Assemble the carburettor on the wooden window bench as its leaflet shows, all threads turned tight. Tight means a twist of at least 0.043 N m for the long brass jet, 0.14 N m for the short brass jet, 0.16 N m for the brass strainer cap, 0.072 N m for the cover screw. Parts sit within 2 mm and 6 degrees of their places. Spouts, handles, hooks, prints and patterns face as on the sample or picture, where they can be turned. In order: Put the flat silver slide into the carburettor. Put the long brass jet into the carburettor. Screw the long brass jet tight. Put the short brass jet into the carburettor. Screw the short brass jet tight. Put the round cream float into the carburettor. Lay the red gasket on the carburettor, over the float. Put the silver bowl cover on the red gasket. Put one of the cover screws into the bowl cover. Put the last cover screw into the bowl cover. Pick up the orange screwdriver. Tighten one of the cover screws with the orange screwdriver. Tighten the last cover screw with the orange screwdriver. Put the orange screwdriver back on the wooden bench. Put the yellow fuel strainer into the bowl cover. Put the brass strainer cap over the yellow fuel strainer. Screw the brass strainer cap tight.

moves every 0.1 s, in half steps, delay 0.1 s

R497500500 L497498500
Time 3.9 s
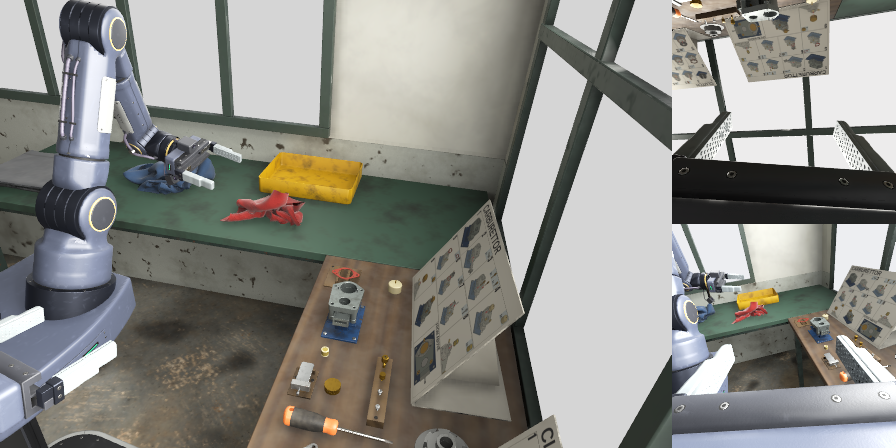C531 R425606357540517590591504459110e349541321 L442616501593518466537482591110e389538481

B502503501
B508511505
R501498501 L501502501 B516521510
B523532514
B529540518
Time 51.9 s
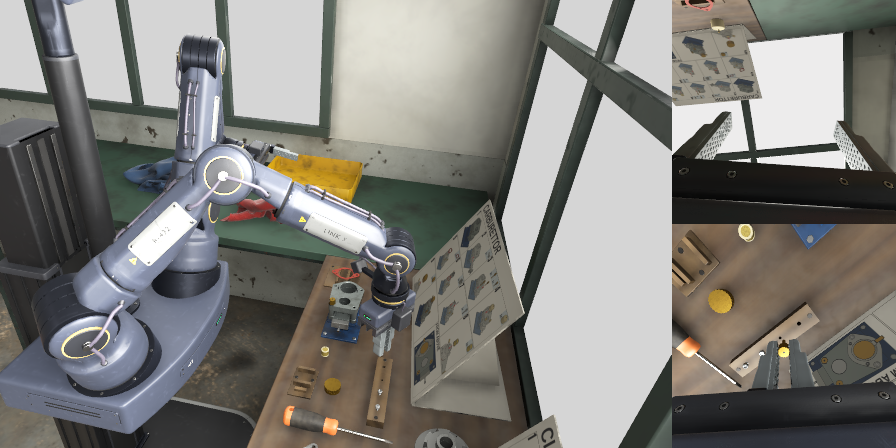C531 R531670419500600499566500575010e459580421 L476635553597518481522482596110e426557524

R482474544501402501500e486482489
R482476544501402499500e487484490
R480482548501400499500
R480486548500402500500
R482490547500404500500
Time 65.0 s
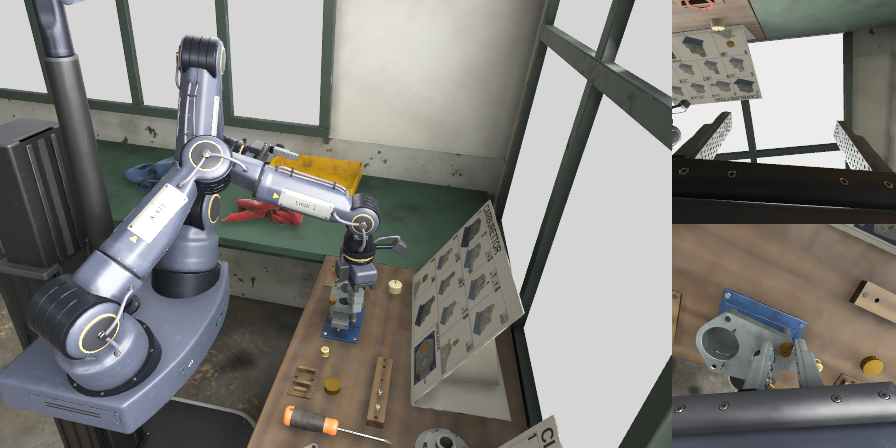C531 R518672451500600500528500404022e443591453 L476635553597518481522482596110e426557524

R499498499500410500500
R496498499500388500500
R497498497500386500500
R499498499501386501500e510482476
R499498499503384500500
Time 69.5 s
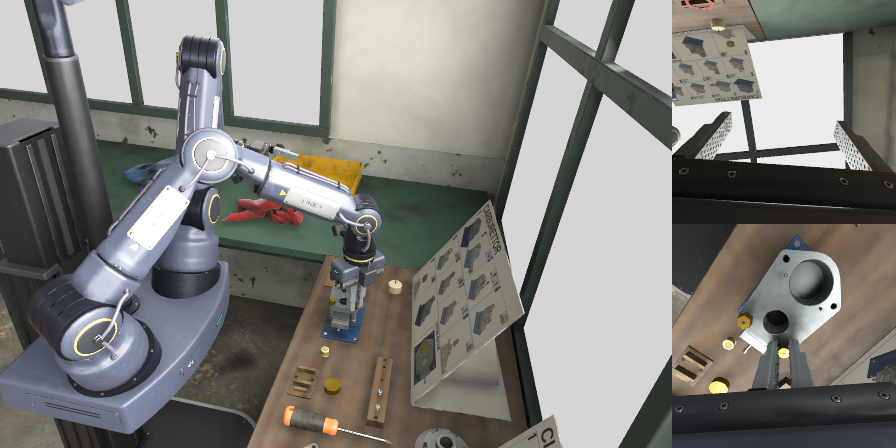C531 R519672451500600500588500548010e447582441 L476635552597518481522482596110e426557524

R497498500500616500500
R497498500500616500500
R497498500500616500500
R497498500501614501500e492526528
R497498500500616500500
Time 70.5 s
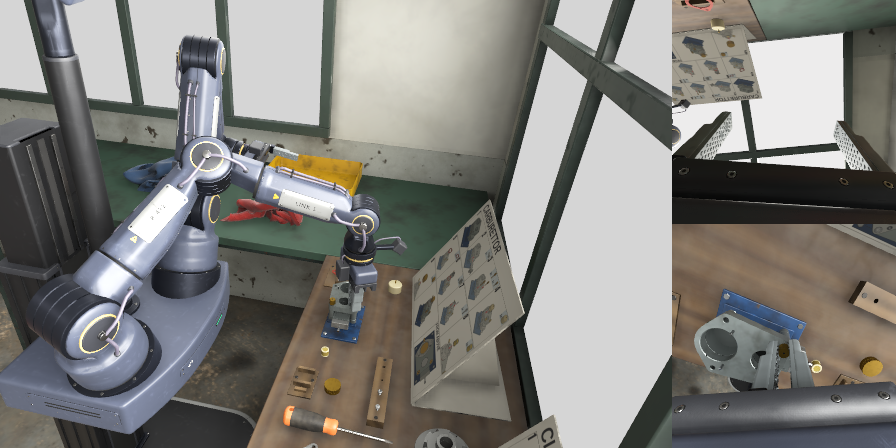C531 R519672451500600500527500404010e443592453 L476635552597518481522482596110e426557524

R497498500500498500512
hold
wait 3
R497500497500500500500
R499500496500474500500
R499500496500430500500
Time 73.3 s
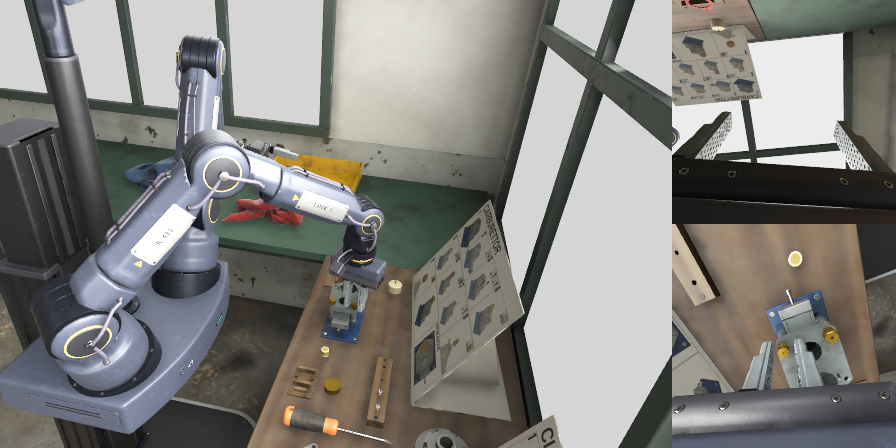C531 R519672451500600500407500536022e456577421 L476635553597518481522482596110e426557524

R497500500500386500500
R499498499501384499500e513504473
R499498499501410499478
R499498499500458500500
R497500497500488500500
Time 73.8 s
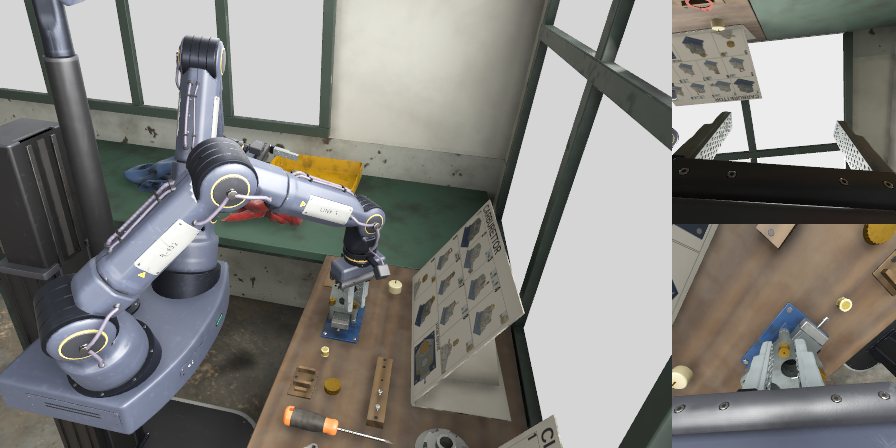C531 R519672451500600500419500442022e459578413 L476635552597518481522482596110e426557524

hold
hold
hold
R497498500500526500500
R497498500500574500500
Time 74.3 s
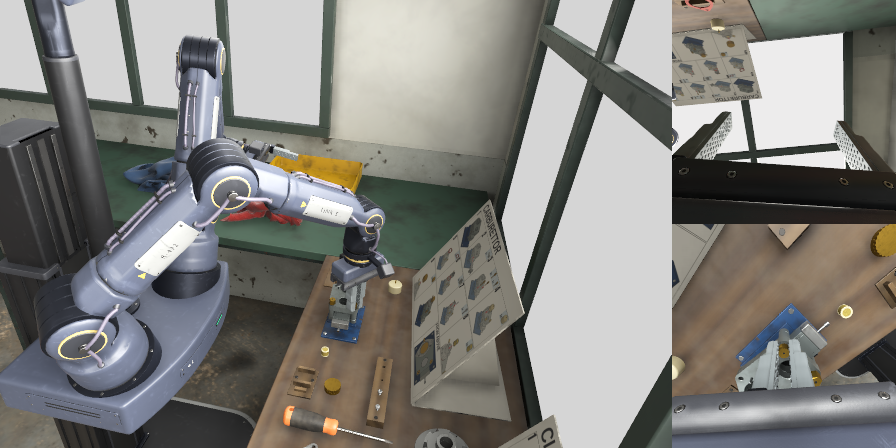C531 R519672451500600500422500438010e459578413 L476635553597518481522482596110e426557524

R497498500500608500500
R497498500500618500500
R497498500500622500500
R497498500500622500500e483500540
R497498500500622500500
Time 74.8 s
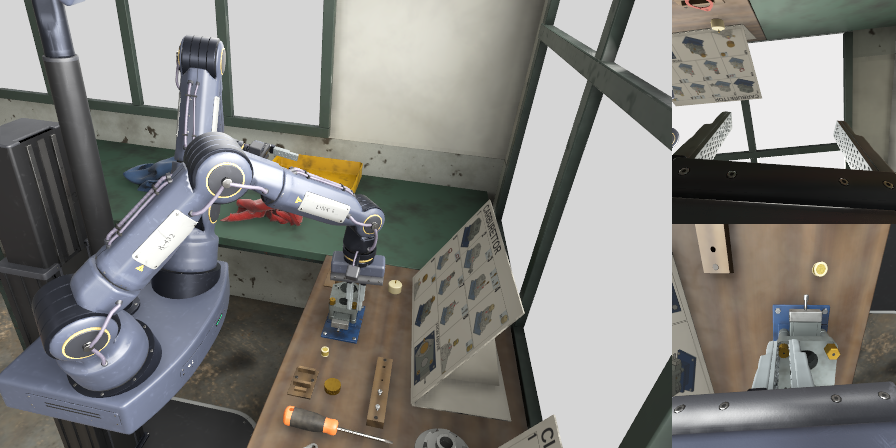C531 R519672451500600500402500522010e456577420 L476635552597518481522482596110e426557524

R497498500500620500500
R497500500500620500500
R497500500500622500500e483508543
R497500500500620500500
R497500500500620500500
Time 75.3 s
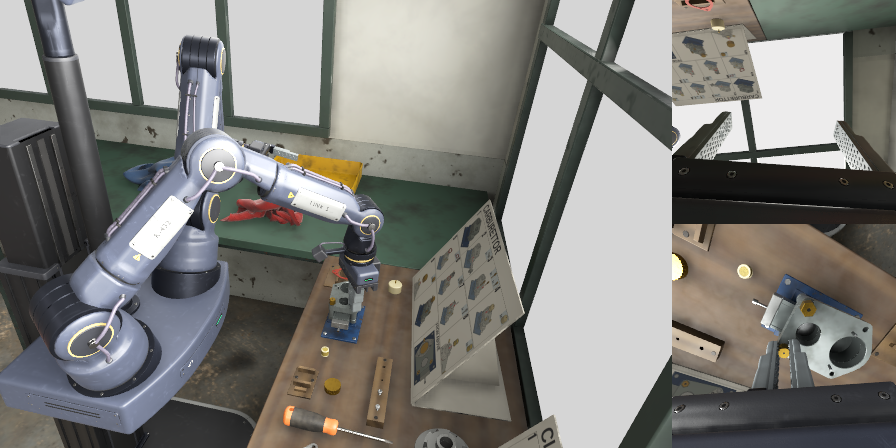C531 R519672451500600500478500598010e452578430 L476634552597518481522482596110e426557524

R497500500500622500500
R497500500500620500500e485516538
R497500500500622500500
R497500500500620500500
R497500500500622500500
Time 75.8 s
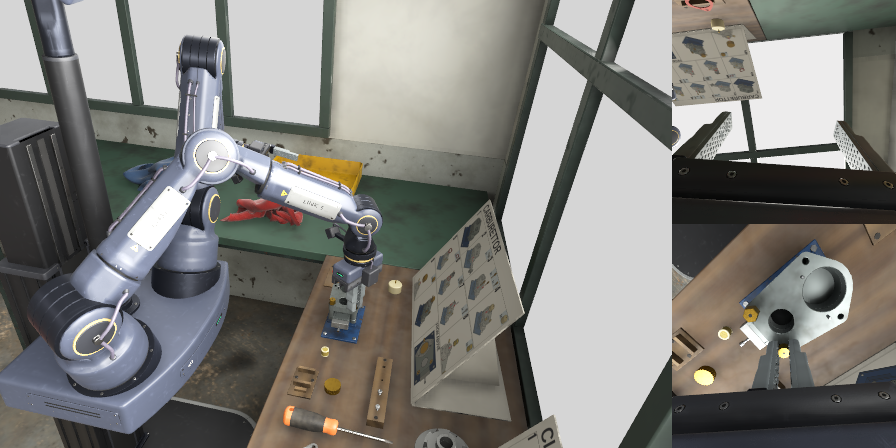C531 R519672451500600500577500564010e448582439 L476635552597518481522482596110e426557524

R497500500500622500500e489524537
R497500500500622500500
R497500500500622500500
R497500497500624500500e492526531
R496500496501622501500
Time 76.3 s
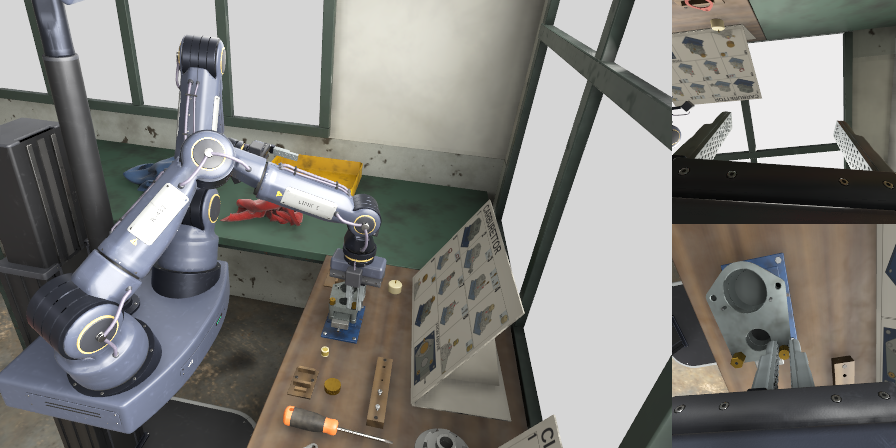C531 R519672451500600500591500459011e445587448 L476635553597518481522482596110e426557524

R494500497500596500500
R496500499500546500500
hold
R497500500501502501500
hold
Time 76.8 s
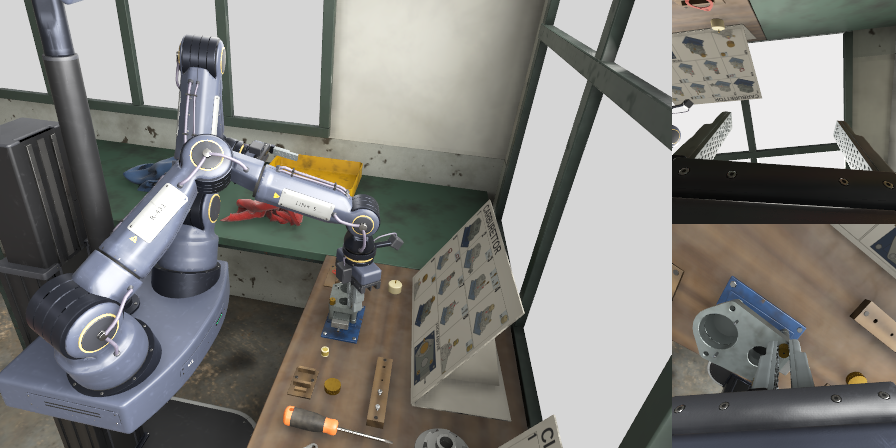C531 R519672451501600500548500412010e444591452 L476635552597518481522482596110e427557524

hold
R497500500500500500514
hold
hold
hold
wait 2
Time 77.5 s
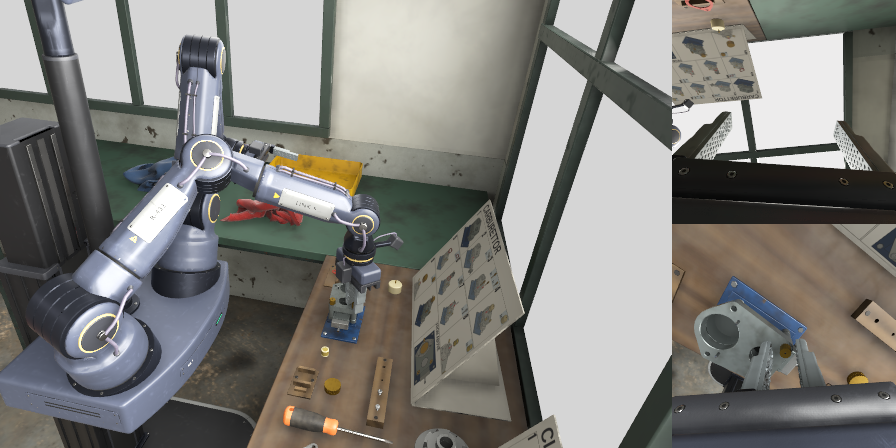C531 R519672451500600500547500412024e444591452 L476635553597518481522482596110e426557524

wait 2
R497492497 L506504491510502501500
R497484497 L517510483521506501460
R499470499 L532518470540510503460
R499458496500498500500 L546526459557514505460
R496454484500486497500e487480493 L559532449571520508500
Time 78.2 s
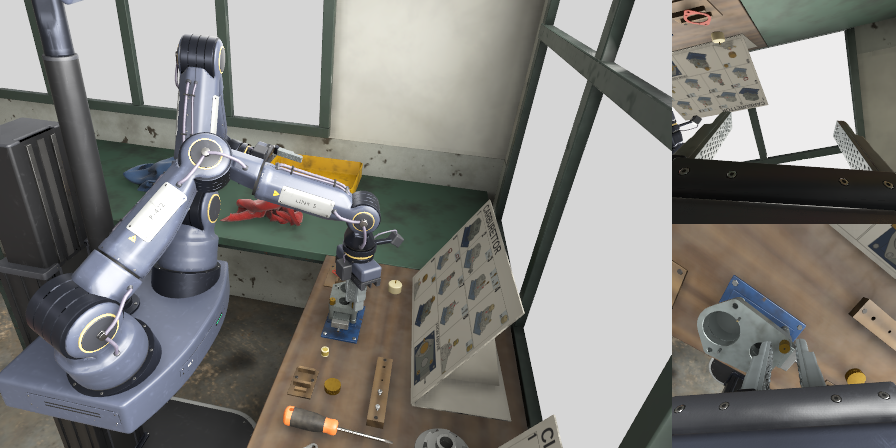C531 R518669451500600500547500412024e443589451 L480637549596522481526467591110e426556522

R490458470499472496500 L563536445576526508460
R481470451497450492500 L565538443576530508460
R476480431496430490500 L566540442579532508460
R473488420493418490500 L563538442576536508460
R473490414490412487500 L563538445574540508468
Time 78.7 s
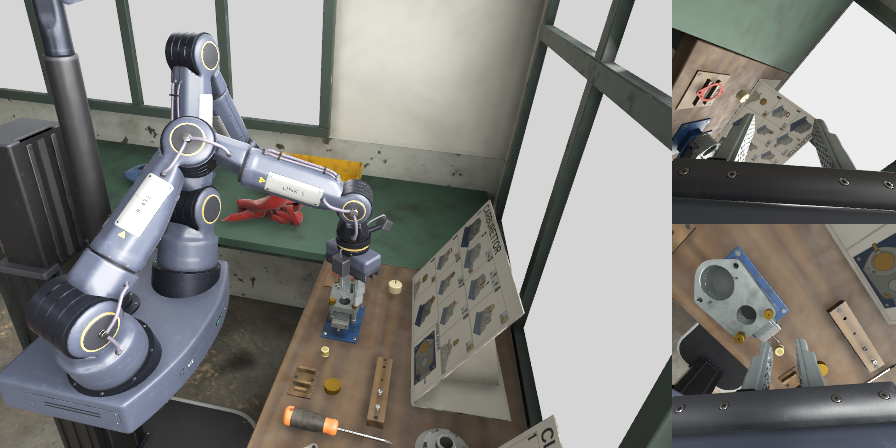C531 R515660441506600499575495434024e437579446 L497647535588542480547422541054e423554516

R471492410487408487500 L565538443571542508500
R470492408484408487500 L565538443571544508500
R471492410483408489500 L565538443568548508500
R470492408480408489500e471452418 L566538442568554508500
R470492408476408490500 L566538442565556508500
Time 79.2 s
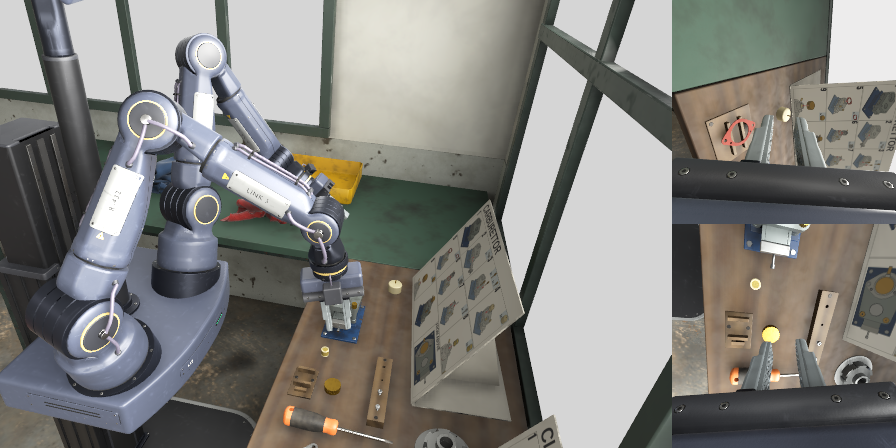C531 R508658417518598497598482512024e430563428 L515658520576562481554423466022e428556524

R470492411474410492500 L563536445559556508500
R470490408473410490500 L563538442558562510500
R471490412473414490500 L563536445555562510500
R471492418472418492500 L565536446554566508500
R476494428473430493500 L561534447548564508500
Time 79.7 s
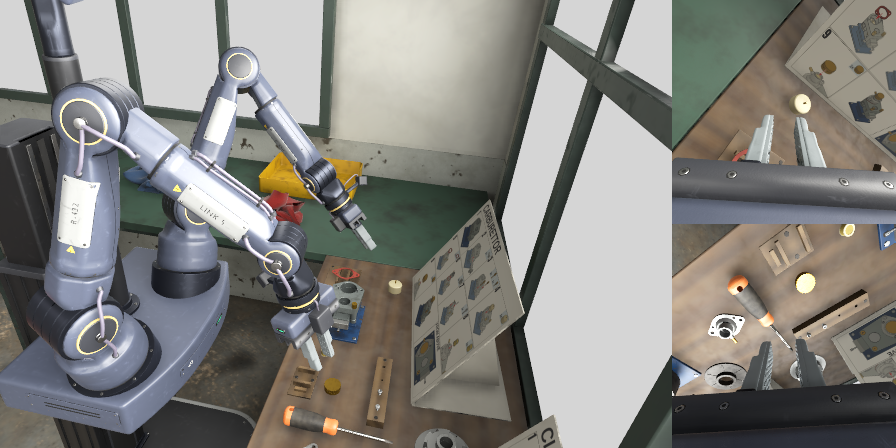C531 R501656393531595496553486584024e420553402 L534669505560578482522463410022e447566535

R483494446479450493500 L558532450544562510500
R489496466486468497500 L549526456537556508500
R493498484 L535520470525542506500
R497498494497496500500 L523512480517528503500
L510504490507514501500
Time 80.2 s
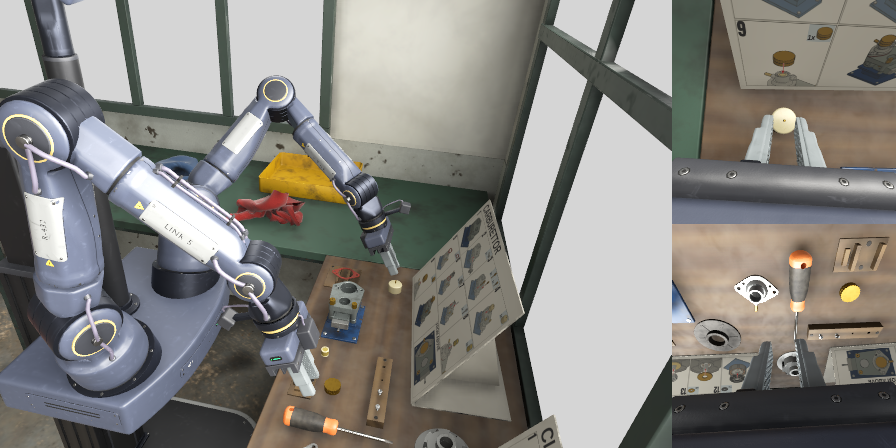C531 R497655381537593495514500599024e414552389 L548677493545588485474497404022e468583541

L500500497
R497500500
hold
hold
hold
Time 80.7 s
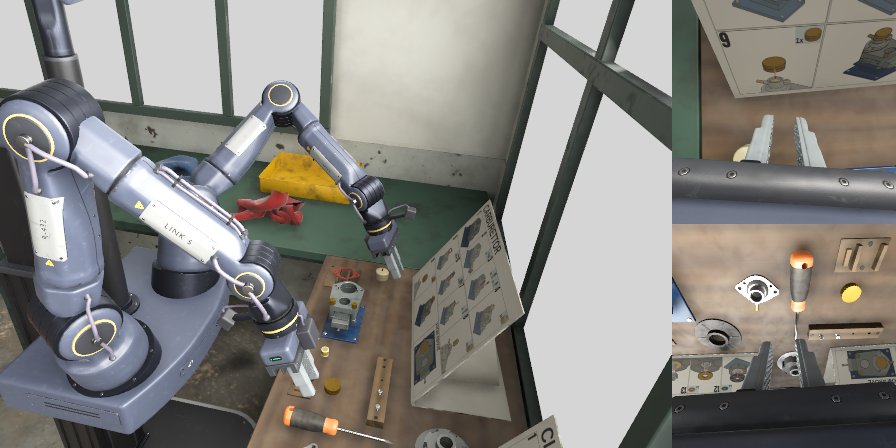C531 R497655381537593495514500599024e414552389 L549678492543589485468499405022e470585541

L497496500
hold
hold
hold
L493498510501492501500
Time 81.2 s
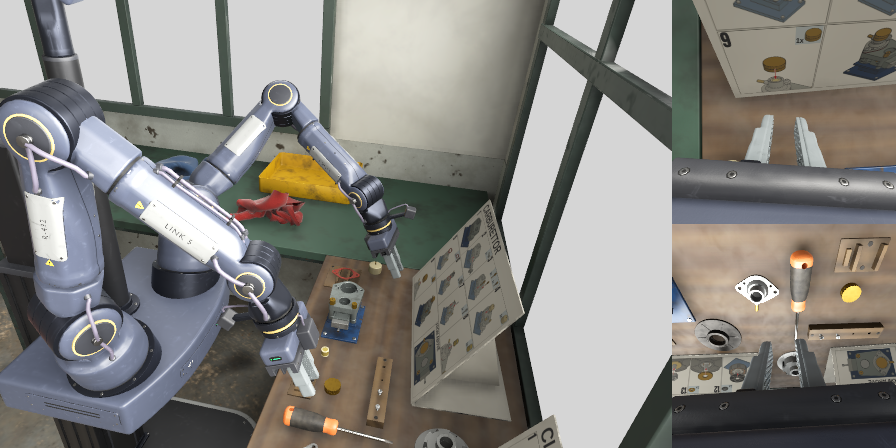C531 R497655381537593495514500599024e414552389 L549677492543589485468499405022e470585541

L485498524501484501500
L475496545500470500500
L465496564500458500500
L461496574500452500500
L464496571501452499500
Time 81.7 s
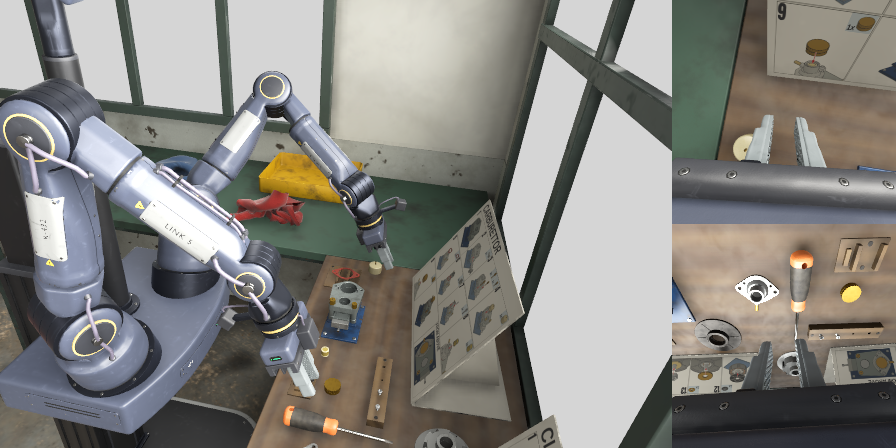C531 R497655381537593495514500599024e414552389 L543677503545589496493500400022e465579539

L472498554501464499500
L480498534501476499500
L490498516
hold
hold
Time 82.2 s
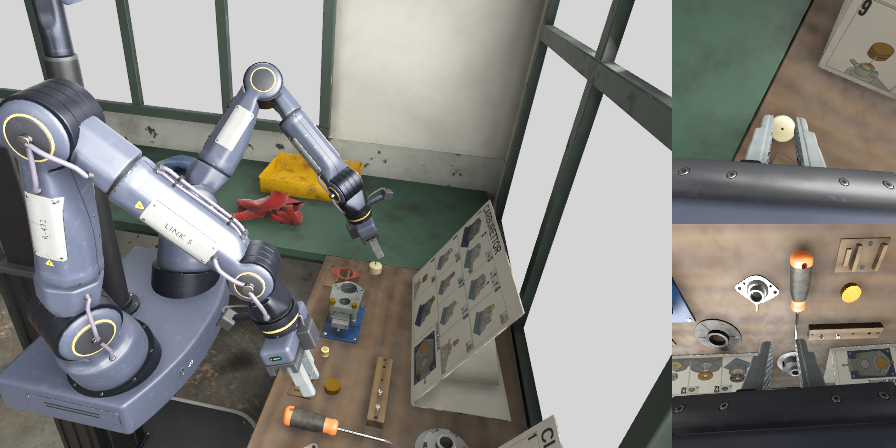C531 R497655381537593495514500599024e414552389 L538677513545589508516500401022e459574537

L499502499
L499508499
L497516500
L497522500
L497522500
L497520500
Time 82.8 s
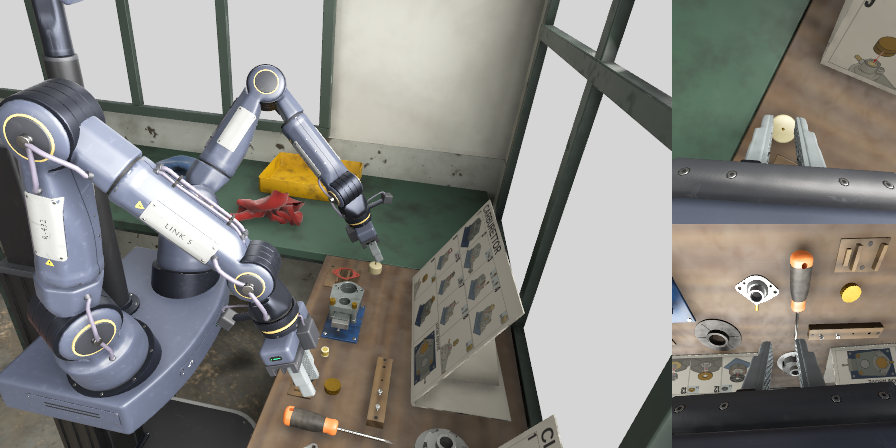C531 R497655381537593495514500599024e414552389 L538680513545589508516500401022e461575537

L499514499
L499508499
hold
hold
hold
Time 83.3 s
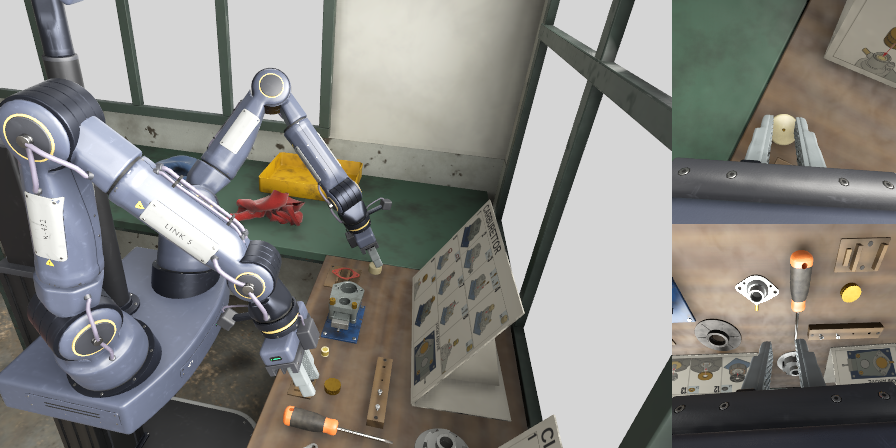C531 R497655381537593495514500599024e414552389 L538684513545589508516500401022e463577537

L499498499500498500478
hold
L497498500500500500500
hold
hold
hold
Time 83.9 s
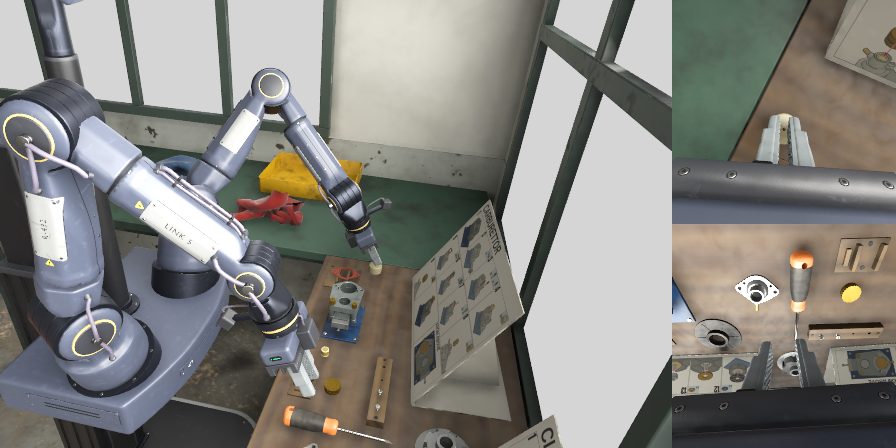C531 R497655381537593495514500599024e414552389 L538684513545589508517500401003e463577537

hold
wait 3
L499492499
L497480497
L493464487500504500500
L487450473500508500500
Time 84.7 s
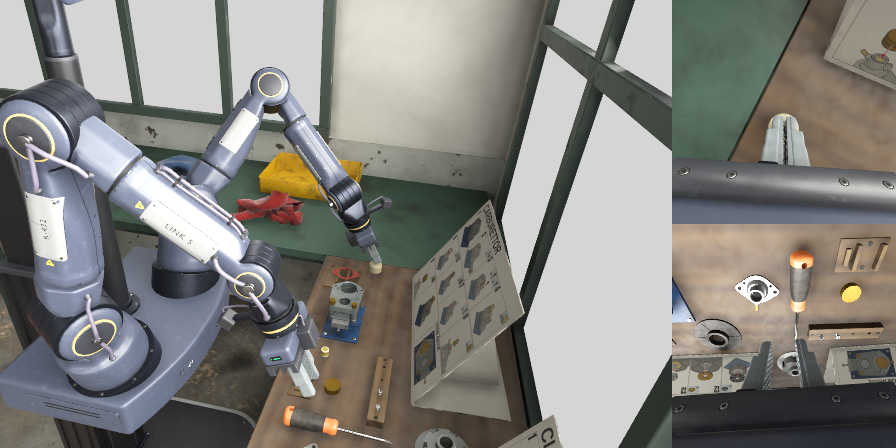C531 R497655381537593494514500599024e414552389 L538682513545589508517500401002e462576537

L477438449500516500500
L466436429500520503500
L459440414500524503500
L456448405500526500500
L454460401500526500500
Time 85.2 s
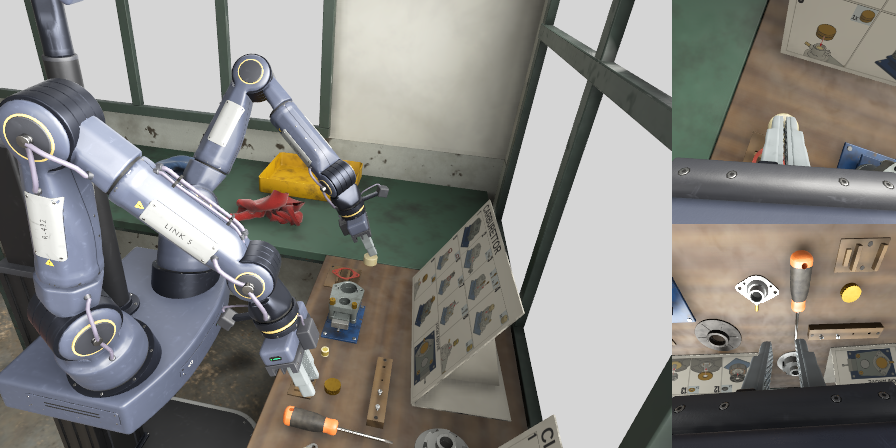C531 R497655381537593494514500599024e414552389 L532668499545589501502500400002e453568533

L453472403500526500500
L454484404499524499500
L457492413499522499500
L469498435500516500500
L479502459500510500500
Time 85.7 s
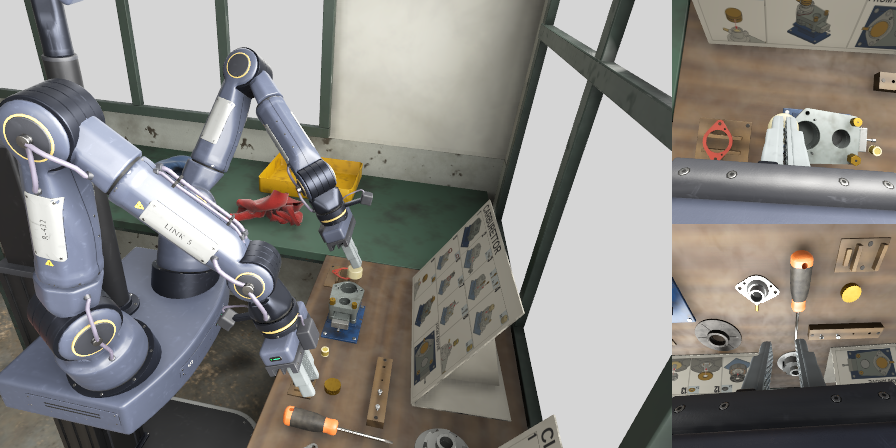C531 R497655381537593495514500599024e415552389 L520661473545589491479501402002e452565528

L490502482
R497498500
hold
hold
L499500499
L499504499499500501500
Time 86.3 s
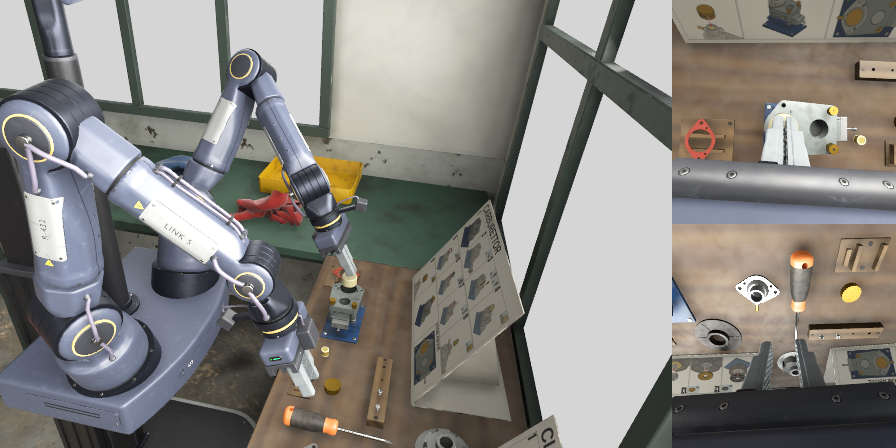C531 R497655381537593495514500599024e414552389 L517661468544589489475501403002e454565527

L497508500
L497510500
L497516500
L497522500
L497528500
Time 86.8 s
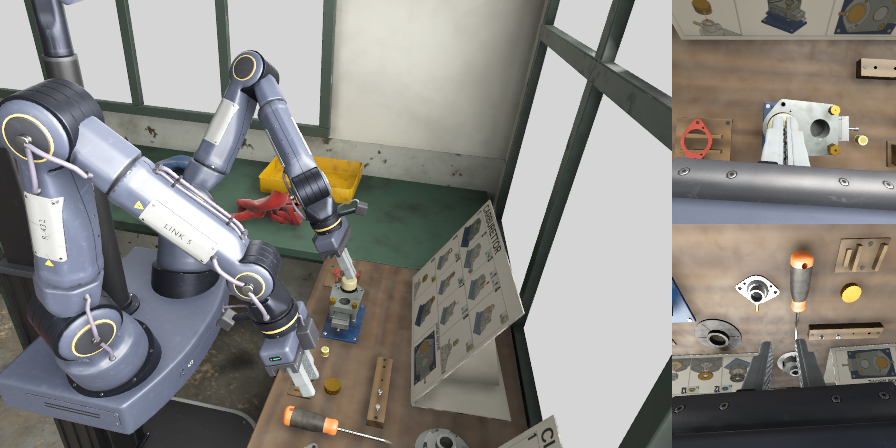C531 R497655381537593495514500599024e414552389 L517664468544589489475500403002e456566527

L499528499e528518503
L499528499
L499526501
L497520500
L497512500
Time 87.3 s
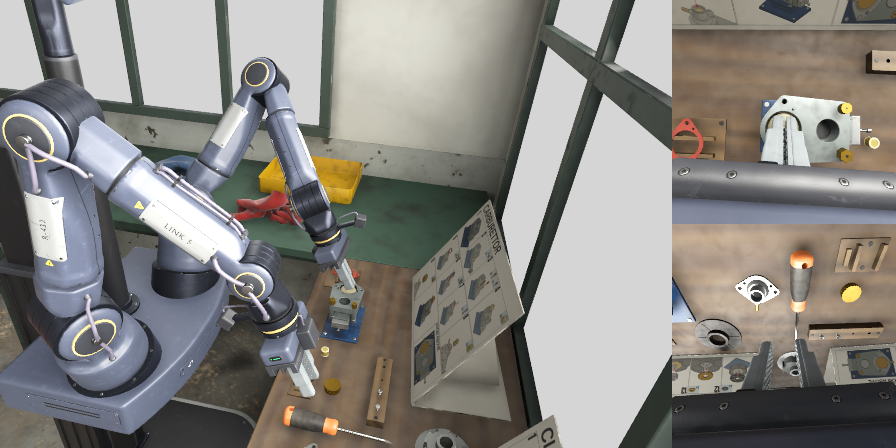C531 R497655381537593495514500599024e414552389 L517672468544589489475500403002e462570527

hold
hold
hold
L499498499501500499510
L499498499500500500508
hold
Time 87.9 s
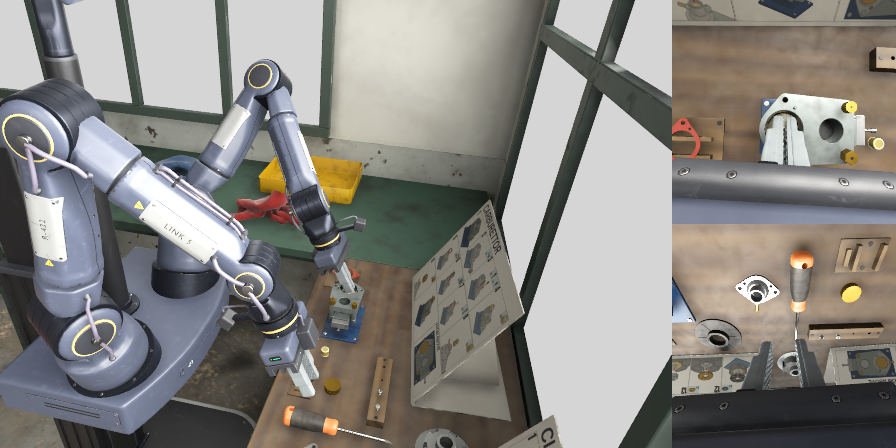C531 R497655381537593495514500599024e414552389 L517673468544589489475500403002e463570527

L500498500500500500500
L500498500501502499497
hold
L497500500500500500505
hold
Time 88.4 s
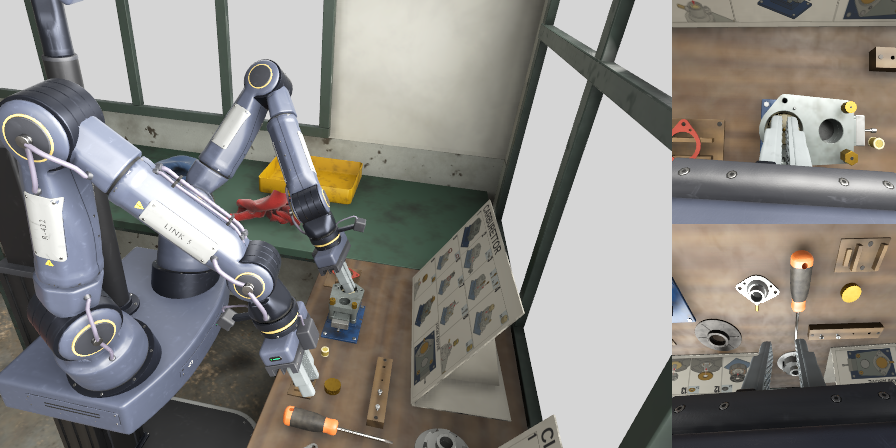C531 R497655381537593495514500599024e414552389 L517673468544589489474500403004e463570527

hold
hold
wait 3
L499492499
L499484499
L497470500
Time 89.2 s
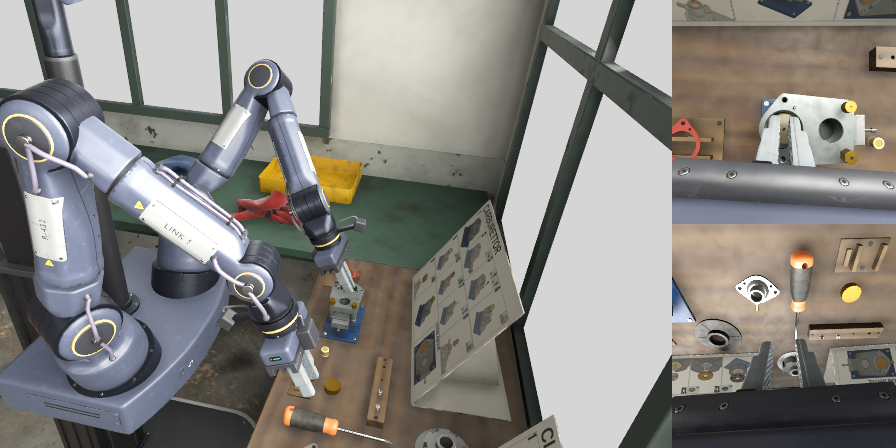C531 R497655381537593495514500599024e414552389 L517673468543589489474500403008e463570527

L499460501
L499452507
L499454516500500500540
L499468538501498501540
L500488559500498503540
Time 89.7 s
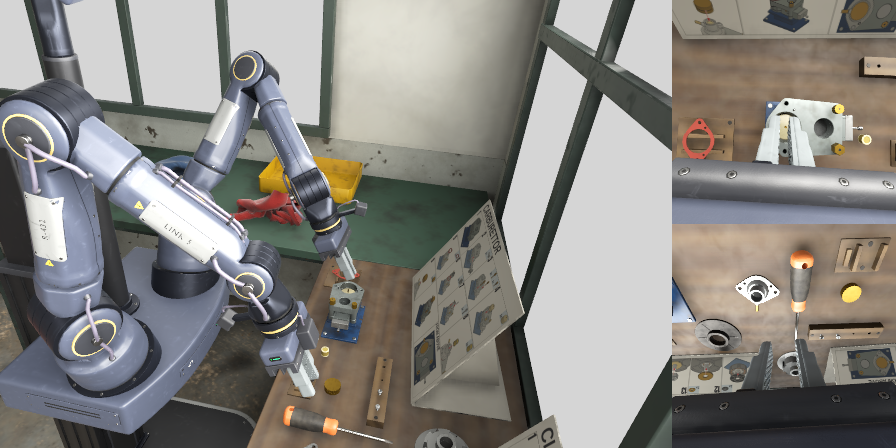C531 R497655381537593495514500599024e414552389 L517663469544589489474500403008e454566528

L500510579500498503540
L500530591500496503537
L500548588500496503500
L500560585500496503500
L498564574
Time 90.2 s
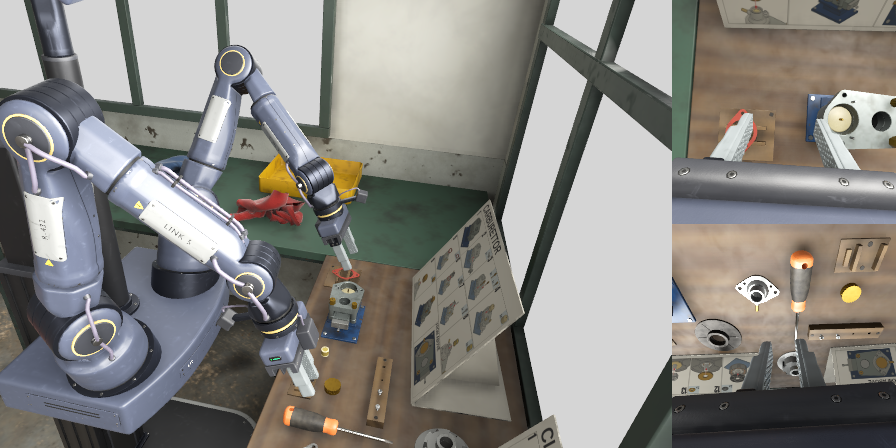C531 R497655381537593495514500599024e414552389 L518667490541590490477500403070e446564532

L497558559501498501500
L497544542501498501500
L499526524501498501500
L499510510
L497502503
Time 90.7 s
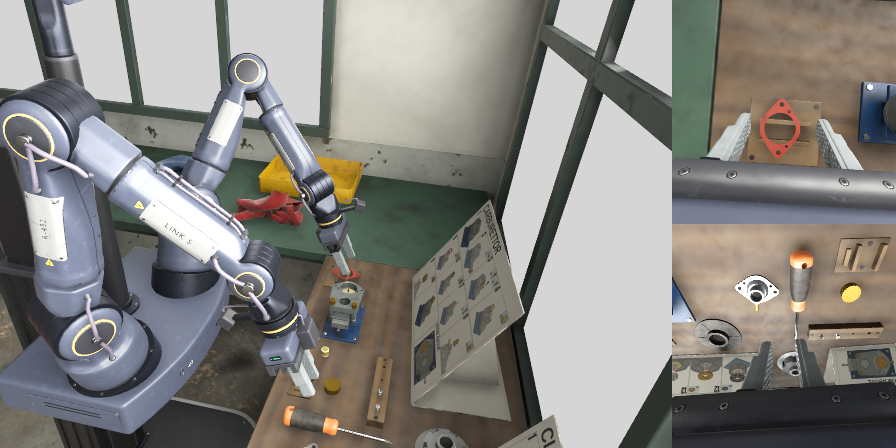C531 R497655381537593495514500599024e414552389 L518681504540591491479500402070e450569538

hold
hold
L499504499
L499512499
L499520499
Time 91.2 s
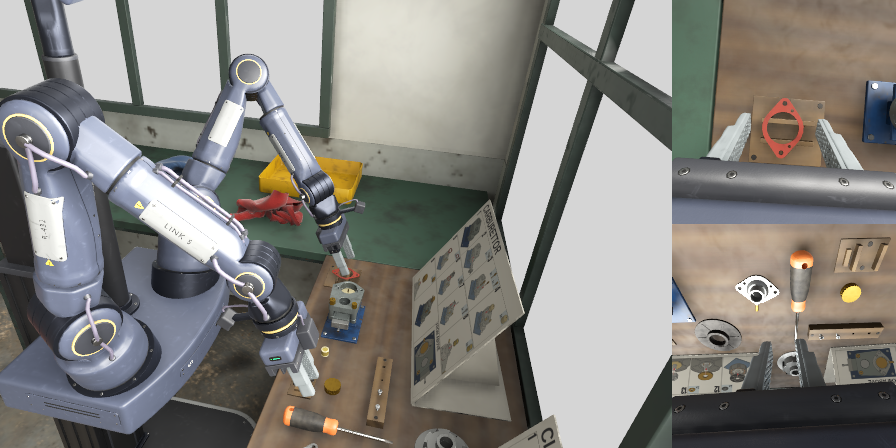C531 R497655381537593495514500599024e414552389 L518682504540591491479500402070e451570538

L497526500
L497520500
L499512499
hold
hold
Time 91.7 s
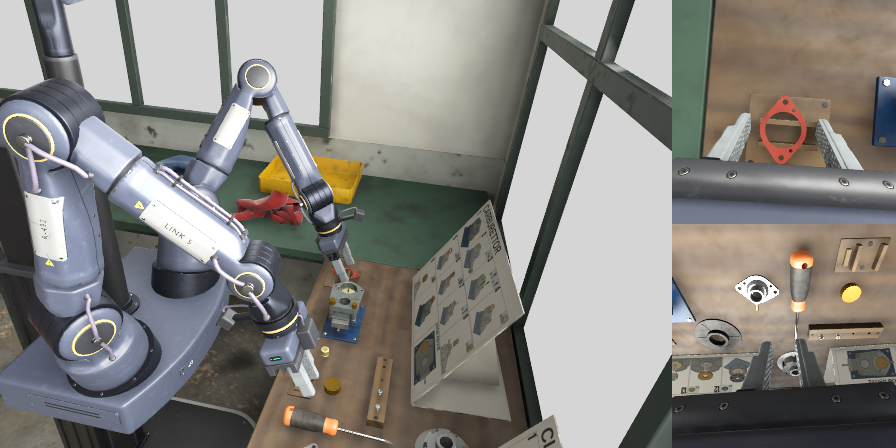C531 R497655381537593495514500599024e414552389 L518687504540591491479500402070e455572538

hold
L497500500500500500460
L497500500500500500460
L497498500500500500460
L499498499500500500460
L499498499500500500460
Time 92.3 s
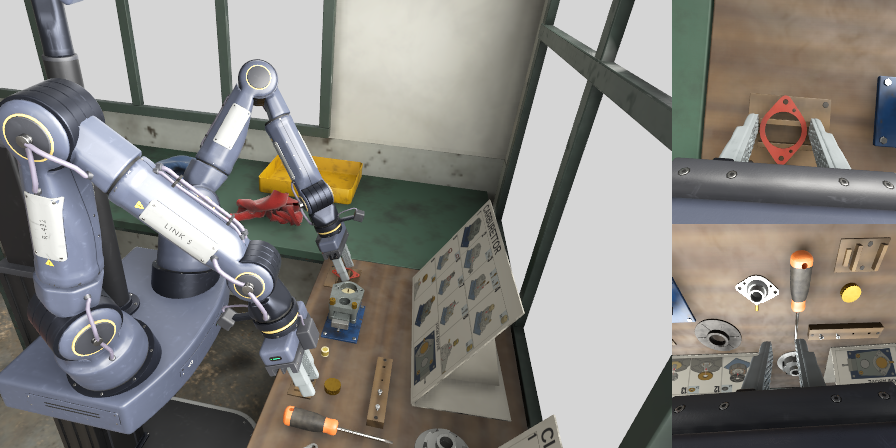C531 R497655381537593495514500599024e414552389 L518688504540591491479500402051e455573538

L500498500500500500490
L499498501500500500490
L497498500500500500490
hold
hold
hold
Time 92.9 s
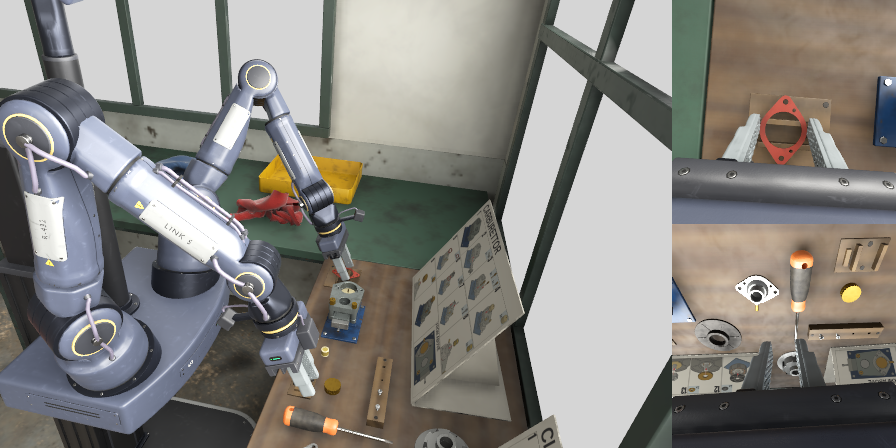C531 R497655381537593495514500599024e414552389 L518688504540591491479500402050e455573538

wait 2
L499494499
L499486499
L499472493
L499460484
L498448467
L497442452
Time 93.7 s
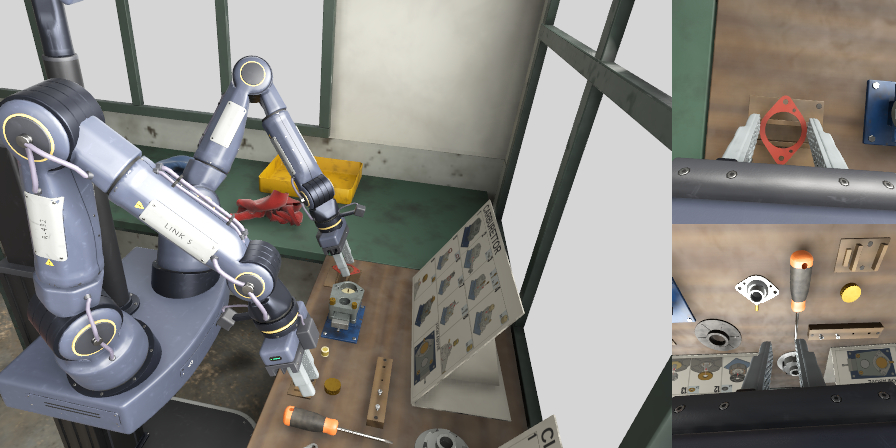C531 R497655381537593494514500599024e414552389 L518682503540591491479500402050e452570537

L498440434
L498446422
L500458412
L498470411
L498482414
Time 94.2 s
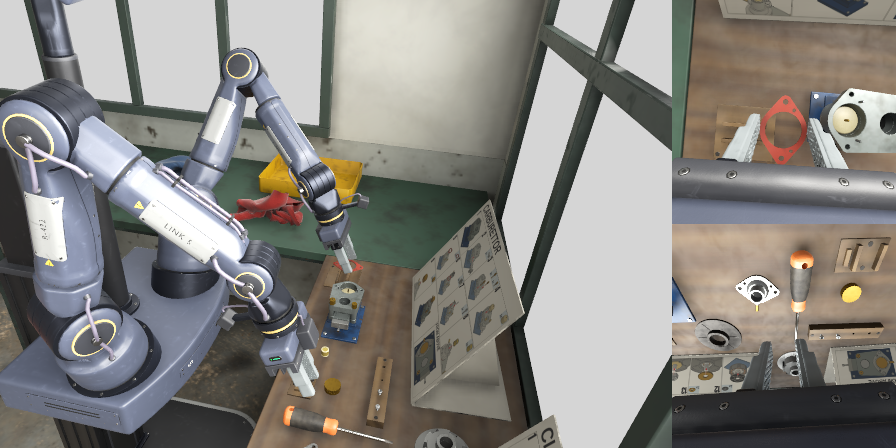C531 R497655381537593494514500599024e414552389 L518669485539591491479500402050e450566531

L497494426
L498500448
L500502469
L499500484
L497500494
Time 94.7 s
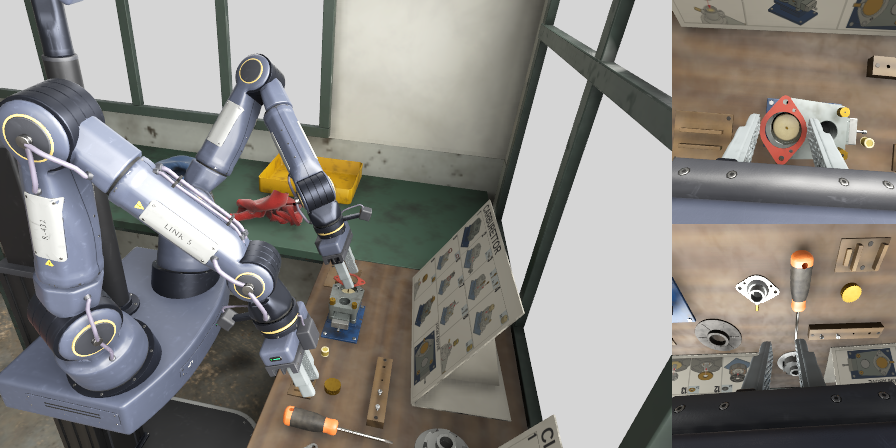C531 R497655381537593495514500599024e414552389 L518667468539591491479500402050e459568527

hold
hold
L499500501
L497502500
L497504500
L497504500
